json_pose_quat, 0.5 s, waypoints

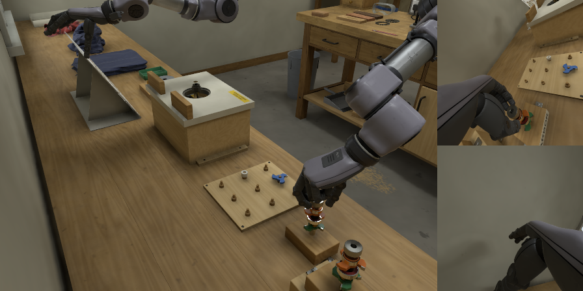R 680 -174 1189, 58 -12 -80, 67 -50 56, 96, tips 15 -12 123, 26 105 124, 5 106 125, -16 106 122, -40 102 103. L 351 530 974, -2 1 -100, -78 62 2, 28, tips 15 -26 124, 22 -69 126, 5 -68 126, -12 -42 57, -27 -39 52. Base. Camera 795 921 1463, -40 -75 -53, -87 49 -3
{"right": {"position": [0.680, -0.174, 1.189], "rotation": [0.204, 0.831, 0.459, 0.238], "gripper": 0.096, "thumb": [0.015, -0.012, 0.123], "index": [0.026, 0.105, 0.124], "middle": [0.005, 0.106, 0.125], "ring": [-0.016, 0.106, 0.122], "little": [-0.040, 0.102, 0.103]}, "left": {"position": [0.351, 0.530, 0.974], "rotation": [0.008, 0.433, -0.901, -0.008], "gripper": 0.028, "thumb": [0.015, -0.026, 0.124], "index": [0.022, -0.069, 0.126], "middle": [0.005, -0.068, 0.126], "ring": [-0.012, -0.042, 0.057], "little": [-0.027, -0.039, 0.052]}, "base": [0.000, 0.000, 0.000]}

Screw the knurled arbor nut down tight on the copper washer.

{"right": {"rotation": [0.205, 0.831, 0.459, 0.238]}, "left": {"position": [0.351, 0.527, 0.974], "rotation": [0.001, 0.743, -0.669, -0.002], "index": [0.022, -0.068, 0.125], "ring": [-0.012, -0.040, 0.065], "little": [-0.027, -0.038, 0.058]}}
